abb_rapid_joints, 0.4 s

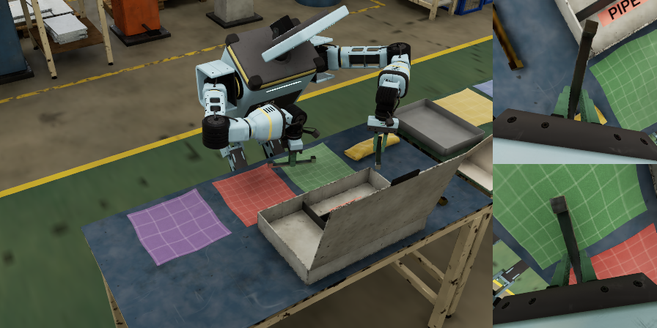R joints 126 34 -95 124 92 -86 21, 398 -107 66, -1 0 -100, 93 -37 -1, 19. L joints 136 46 -102 104 95 -71 14, 553 192 109, 19 -17 -97, -70 -72 -1, 19. Torso joints 342. Base. Camera 1682 -1077 1272, -68 41 -61, 52 86 -1
T_ROB_R: MoveAbsJ [125.9,34.2,-94.7,123.9,92.1,-85.9,21.2], vmax, fine, tool0;
T_ROB_R: g_MoveTo 19.2;
T_ROB_L: MoveAbsJ [135.8,45.6,-102.4,104.2,95.3,-71.2,13.7], vmax, fine, tool0;
T_ROB_L: g_MoveTo 19.2;
Set_torso [342.2];
Set_base [0.0,0.0,0.0];

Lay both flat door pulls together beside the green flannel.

T_ROB_R: MoveAbsJ [124.0,22.5,-94.8,116.9,90.8,-85.3,12.2], vmax, fine, tool0;
T_ROB_R: g_MoveTo 0.0;
T_ROB_L: MoveAbsJ [134.0,50.2,-100.9,110.7,96.7,-71.5,0.9], vmax, fine, tool0;
T_ROB_L: g_MoveTo 0.1;
Set_torso [343.8];
Set_base [0.0,0.2,0.0];
